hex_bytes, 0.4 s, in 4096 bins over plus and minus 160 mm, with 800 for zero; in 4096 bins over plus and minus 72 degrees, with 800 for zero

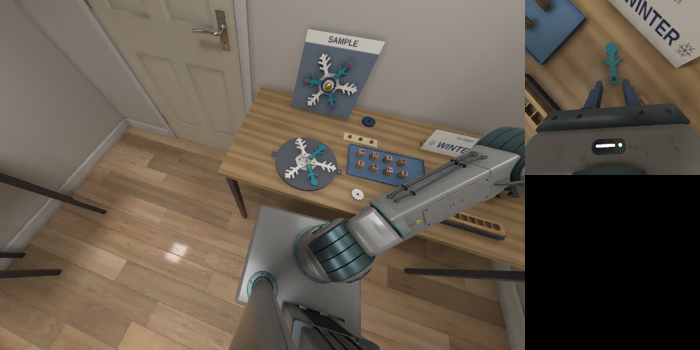R 769 563 261, -28 86 43, 84 0 54, 36. Base. Head 14 63. Camera 1407, 0 89 45, 100 0 0

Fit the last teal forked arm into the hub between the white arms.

83B82099D7F980E7FBABD800800800800800
